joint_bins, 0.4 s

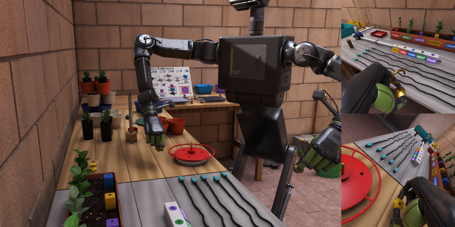R joints 103 45 -145 101 -52 6 137, 463 -188 61, 4 2 -100, 53 85 4, 11, tips 18 29 106, 18 64 108, 6 45 63, -10 42 56, -22 42 51. L joints 5 67 -12 103 78 -42 32, 481 341 142, 9 -55 -83, -99 -16 0, 10, tips 16 -29 124, 15 -63 125, 7 -45 63, -10 -43 56, -22 -42 51. Torso joints 432. Base. Camera 1281 528 469, -76 -61 -23, -62 78 0

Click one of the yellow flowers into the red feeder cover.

130 104 128 154 120 126 115 0 128 128 128 128 128 128 128 128 128 128 128 128 128 128 128 128 128 128 128 128 128 128 0 128 128 128 128 128 128 128 128 128 128 128 128 128 128 128 129 128 128 128
